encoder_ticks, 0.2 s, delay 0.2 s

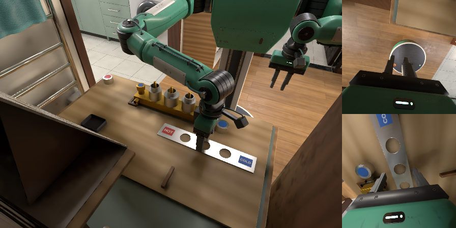R joints 83 23 -86 83 84 -90 -14, 648 -77 48, -1 0 -100, 96 -28 -1, 75. L joints 99 43 -96 136 -85 86 -97, 380 141 118, 0 0 -100, -16 -99 0, 26. Torso joints 548. Camera 1076 -76 560, -69 -19 -70, -27 96 1
2990,2311,1066,2993,3002,1024,1886,75,3175,2541,960,3599,1076,3024,945,26,548

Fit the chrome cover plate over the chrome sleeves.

2985,2307,1063,2986,2994,1034,1823,75,3175,2541,960,3599,1076,3024,945,26,548
